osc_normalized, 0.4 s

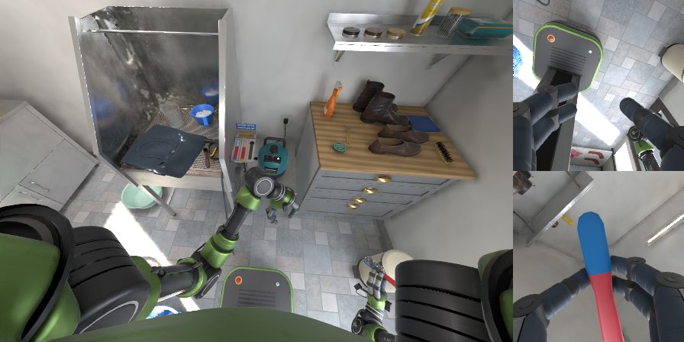R 205 -468 885, 75 5 66, -41 82 40, 13, tips 0 -14 144, 12 17 146, -12 15 146. L 347 -77 1004, -19 -13 -97, 26 -96 8, 44, tips 0 31 146, 12 -30 147, -12 -30 147. Base. Head 5 55. Camera 103 4 1655, 57 5 -82, 9 -100 0

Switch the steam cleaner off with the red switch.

[0.160, 0.635, -0.008, -0.094, -0.020, 0.085, 1.00, 0.000, 0.000, 0.000, 0.000, 0.000, 0.000, 0.000, 0.000, 0.000, 0.130, 0.221, -0.141, 0.162, 0.024, 0.137, 0.31, 0.000, 0.000, 0.000, 0.000, 0.000, 0.000, 0.000, 0.000, 0.000, 0.000, 0.000, 0.000, 0.000, 0.000]
